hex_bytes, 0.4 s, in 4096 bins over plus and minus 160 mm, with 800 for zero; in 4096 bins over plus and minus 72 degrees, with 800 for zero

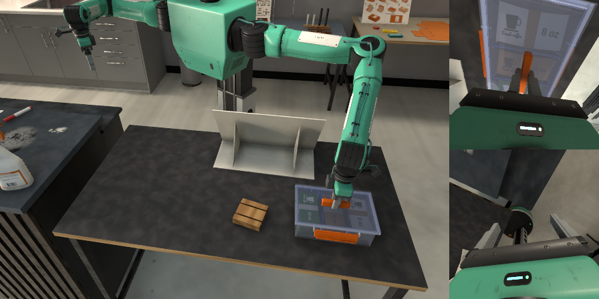R -627 570 1328, -1 100 1, -45 -1 89, 110. L 345 787 661, 0 100 1, -18 1 -98, 15. Base. Camera 893, -2 64 77, 100 2 0

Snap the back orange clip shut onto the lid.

800800800800800800000802809803800800800478800800800
